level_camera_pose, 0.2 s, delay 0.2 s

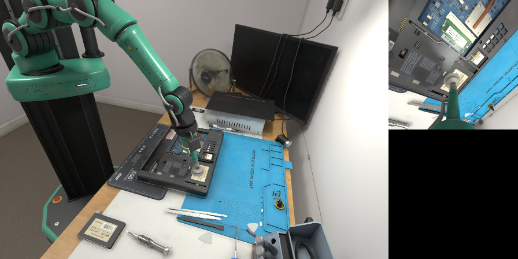R 34 525 485, 26 96 -9, 88 -19 44, 0. Camera 548, 2 57 82, 100 -3 0
R508631371526596491588481544000

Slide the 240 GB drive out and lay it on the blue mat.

R508632371526596491587480544000
